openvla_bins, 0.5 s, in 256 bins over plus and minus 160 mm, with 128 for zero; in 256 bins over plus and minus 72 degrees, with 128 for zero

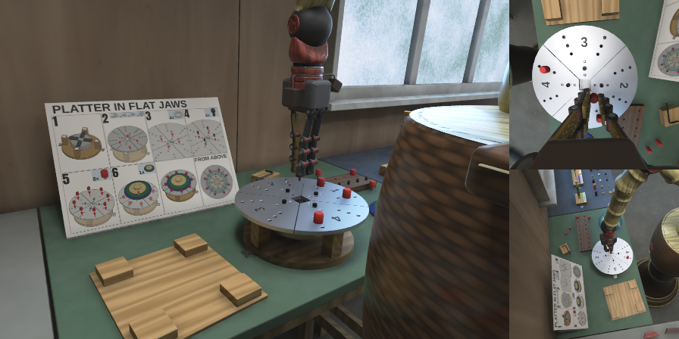R 99 -10 740, -2 95 32, -59 -27 76, 16. Camera 1202, 3 -95 -32

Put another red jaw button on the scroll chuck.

89 155 57 128 114 123 26
